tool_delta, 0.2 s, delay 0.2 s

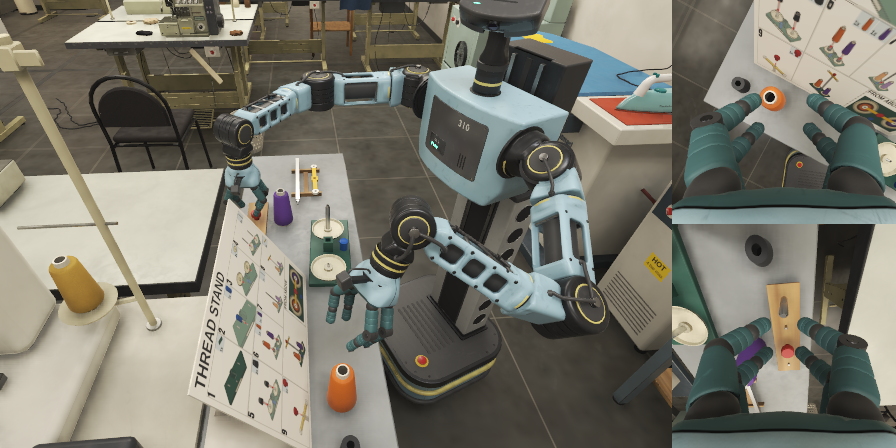R -225 624 783, 1 100 0, -100 1 -2, 26, tips 19 -21 131, 19 22 131, -19 21 131, -19 -21 131. L 28 564 376, -40 88 -25, -54 0 84, 46, tips 19 31 131, 19 -31 131, -19 -31 131, -19 31 131. Base. Camera 754, 0 66 76, 100 -1 0

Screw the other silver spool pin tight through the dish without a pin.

R499500505499500500499t500499500i500500500m500500500r500500500 L500501500500500500499t500500500i500500500m500500500r500500500 B500500500
